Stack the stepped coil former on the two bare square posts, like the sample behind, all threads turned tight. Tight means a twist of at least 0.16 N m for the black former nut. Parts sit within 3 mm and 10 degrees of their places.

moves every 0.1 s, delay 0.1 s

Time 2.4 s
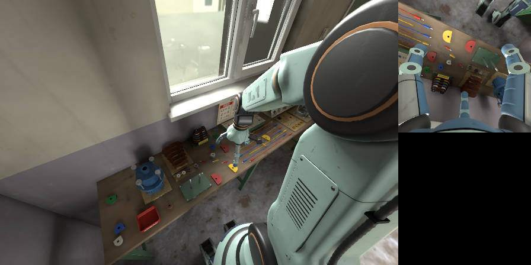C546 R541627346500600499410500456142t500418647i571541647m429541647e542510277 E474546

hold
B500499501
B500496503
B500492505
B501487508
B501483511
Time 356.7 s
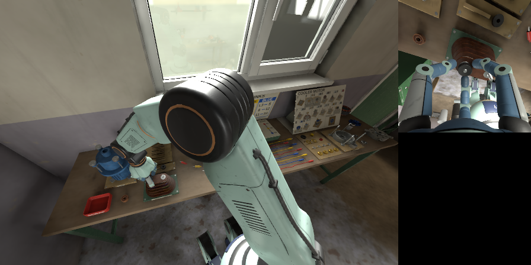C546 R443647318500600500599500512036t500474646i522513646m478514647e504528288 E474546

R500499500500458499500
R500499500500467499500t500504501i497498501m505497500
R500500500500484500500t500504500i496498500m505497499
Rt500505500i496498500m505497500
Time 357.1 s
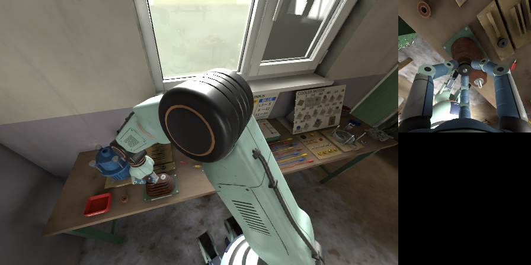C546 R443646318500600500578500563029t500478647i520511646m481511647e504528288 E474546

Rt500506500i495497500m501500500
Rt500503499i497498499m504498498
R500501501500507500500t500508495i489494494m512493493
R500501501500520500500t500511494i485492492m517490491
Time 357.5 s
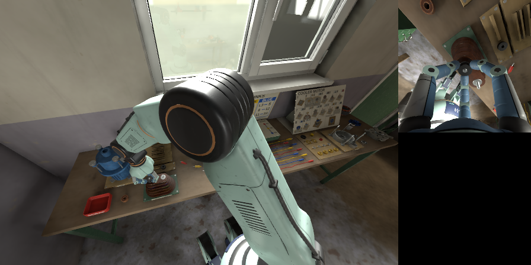C546 R443646318500600500575500566025t500481648i518510647m482511647e504528288 E474546

R500500500500527500500
R500500500500525500500i486495493m515490492
R500500500500520500500i484497493m513489492
R500499500500516500500t500512494i481497491m514487491
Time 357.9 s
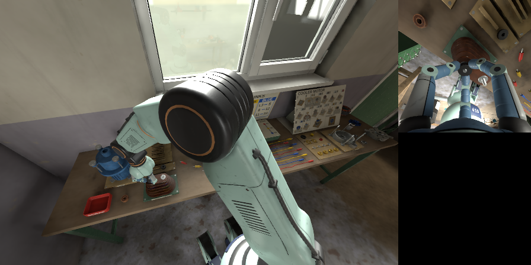C546 R444647318500600500593500538022t500482646i519506646m485512646e504528288 E474546

R500499500500513500500t500514494i479497491m515484490
R500500500500510500500t500515493i477496489m516482489
R500500500500508500500i477497489
R500499501500507500500m515481489
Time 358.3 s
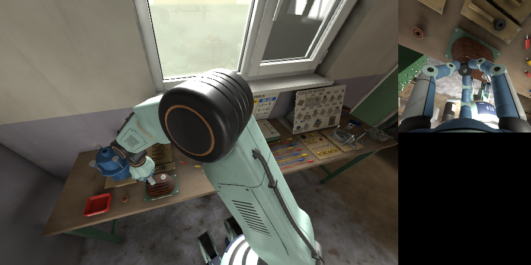C546 R444647318500600500598500519022t500482646i518506646m486513646e504528288 E474546

R500499501500506500500i476498489m514480489
R500500500500505500500
R500500500500504500500i476499489m514479488
R500500500500503500500
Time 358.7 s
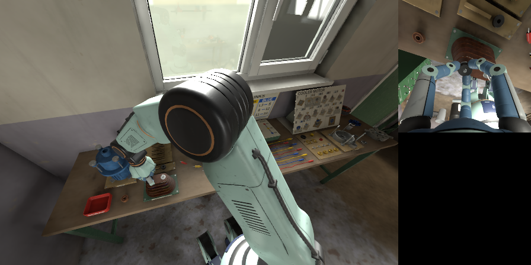C546 R444647318500600500599500510022t500482646i518506646m486513646e504528288 E474546

R500500500500503500500i476500489m513478488
hold
Ri475501489m512477488
hold
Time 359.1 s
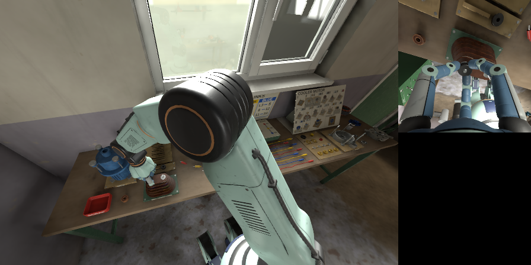C546 R443647318500600500600500507022t500482646i518507646m486513646e504528288 E474546

hold
Rt500508497i489497496m509490495
Rt500501500i501498500m501501500
Rt500498500i503500500m499502500
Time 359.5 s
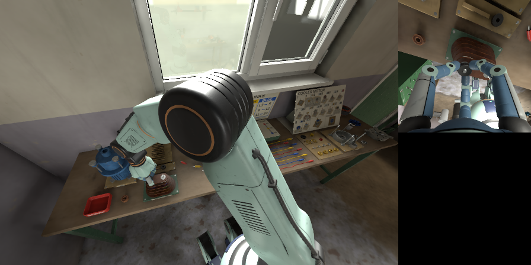C546 R443647318500600500600500507023t500481646i517508646m484512646e504528288 E474546

R500500500t500496500i503501500m497502500
Rt500495500i504503500m495502500
Rt500495500i503504500m494500500
Rm496499500
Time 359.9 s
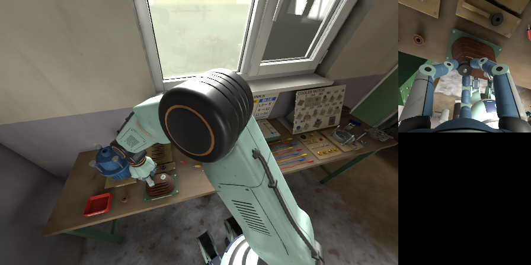C546 R444646318500600500600500507031t500477647i522510646m481515647e504528288 E474546

Ri500502500
R500500500500490500500i500501500m499499500
R500500500500473500500
R500500500500461500500t500505500i496498500m504497500
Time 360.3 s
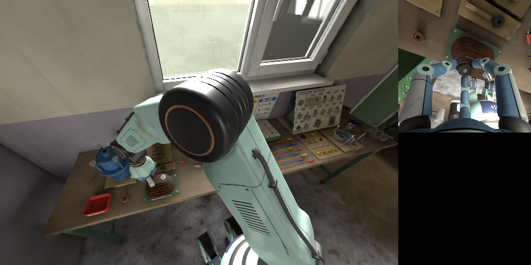C546 R444646318500600500598500518036t500474647i522512646m478513647e504528288 E474546

R500500500500458500500
R500500500500468500500t500505500i496498500
R500500500500485500500t500505500i496498500m504497500
Rt500505500i496498500m505497500
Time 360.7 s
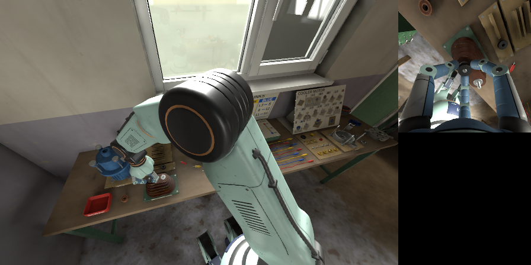C546 R444646318500600500576500565027t500479647i519510646m481511647e504528288 E474546

Rt500501500i496498500m501500500
R500500500500500500500t500506497i493496496m508496496
Rt500512494i485492492m515491491
Rm516491491
R500500500500507500500
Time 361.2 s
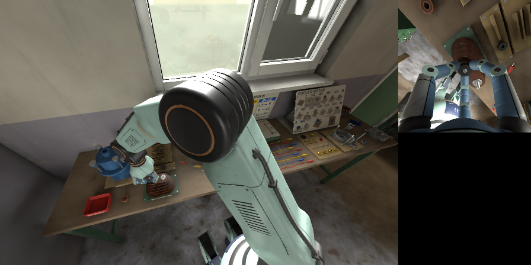C546 R444647318500600500575500566022t500482646i517509646m483510646e504528288 E474546

R500500501500520500500m514492493
R500499501500526500500m513491493
R500499501500525500500t500513494i483494491m514488491
R500500500500521500500t500514493i480495490m516486490
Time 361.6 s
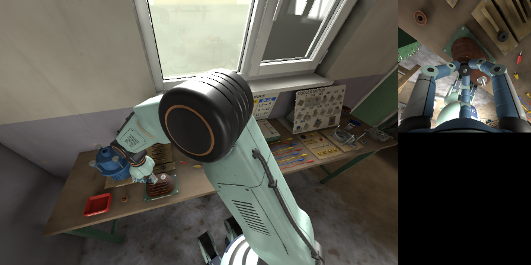C546 R444647318500600500591500542023t500482646i518506646m484512646e504528288 E474546

R500500500500516500500t500515492i478496489m518484488
R500499500500513500500m517483488
R501499500500510500500i477498489m516482488
R501499500500508500500m515481488
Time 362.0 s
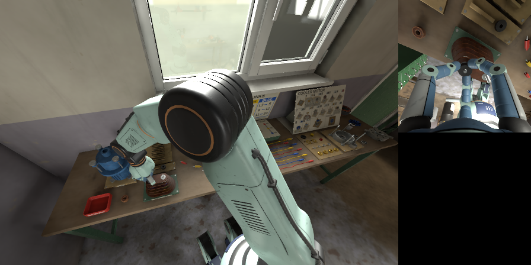C546 R443647318500600500598500520022t500483646i518505646m485513646e504528288 E474546

R501499500500507500500i476499489m515480488
R500499500500506500500
R500499500500505500500i476499489m514480489
R500500500500504500500
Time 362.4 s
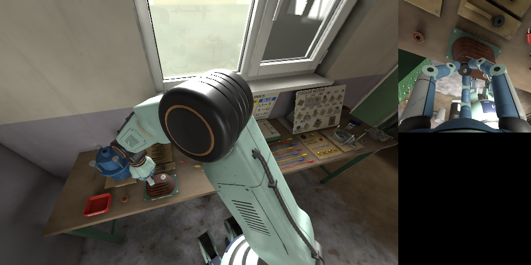C546 R444647318500600500599500511022t500482646i518506646m486512646e504528288 E474546

R500500500500503500500i476499489m513479489
R500499500500503500500
Ri475500489m513478489
hold
